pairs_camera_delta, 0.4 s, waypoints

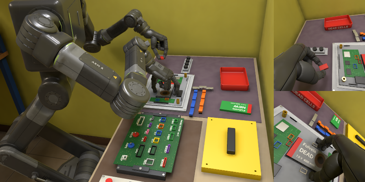R 115 -2 1153, 10 85 53, 95 7 -29, 69, tips 15 6 124, 23 90 126, 7 89 125, -10 40 66, -21 40 60. L 116 -164 1312, 15 98 13, -98 16 -8, 2, tips 16 -34 124, 16 -59 126, 7 -45 63, -10 -43 56, -22 -42 51. Base. Camera 636, -10 -84 -53

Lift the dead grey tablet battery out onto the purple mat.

R: position x=+0 y=+1 z=+1 grip=-7 thumb thumb_x=+0 thumb_y=+4 thumb_z=+0 index index_x=+0 index_y=-4 index_z=+0 middle middle_x=+0 middle_y=-5 middle_z=+0 ring ring_x=+0 ring_y=+0 ring_z=+0 little little_x=+0 little_y=-1 little_z=+0 | L: position x=+0 y=+0 z=+0 grip=-2 thumb thumb_x=+0 thumb_y=-9 thumb_z=-2 index index_x=+2 index_y=+10 index_z=-3 middle middle_x=+0 middle_y=+0 middle_z=+0 ring ring_x=+0 ring_y=+0 ring_z=+0 little little_x=+1 little_y=+1 little_z=+0 | base forward=+0 left=+0 turn_left=+0.0
